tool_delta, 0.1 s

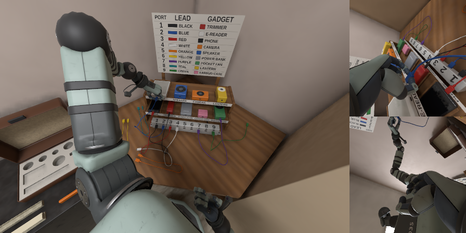R 110 452 62, 7 -99 10, -88 -1 48, 14, tips 15 21 91, 14 58 92, 6 36 62, -9 34 55. L -96 440 497, 4 98 22, -99 2 12, 3, tips 16 -27 91, 16 -48 92, 6 -37 53, -8 -36 47. Base. Head 40 49. Camera 1463, 0 76 65, 100 0 0

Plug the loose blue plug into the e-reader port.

R500500500500500500501t501499500i500499500m500500500r500500499 L493504510501502501497t501491496i501508495m500500500r500500500 B500500500 E500500
